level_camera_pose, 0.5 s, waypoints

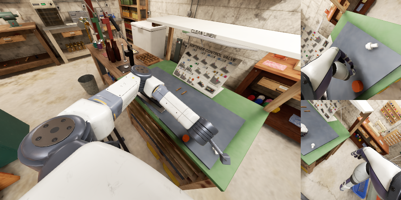R 420 206 -97, 0 100 0, 60 0 80, 96, tips 15 -12 123, 21 106 124, 4 106 125, -13 107 122, -28 104 102. L 249 503 219, -9 98 15, -87 0 -50, 3, tips 15 -35 124, 15 -61 125, 7 -44 70, -10 -40 62, -21 -40 55. Base. Head 37 47. Camera 1401, 0 73 68, 100 0 0
R605552226500600500560500580096t500500500i500500500m500500500r500500500l500500500 L562626305491598515413500450003t500500500i500500500m500500500r500500500l500500500 B500500500 E500500

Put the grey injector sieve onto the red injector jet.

L542610330488598513428500431000t500493498i501507498m500500497r500499497l500499498
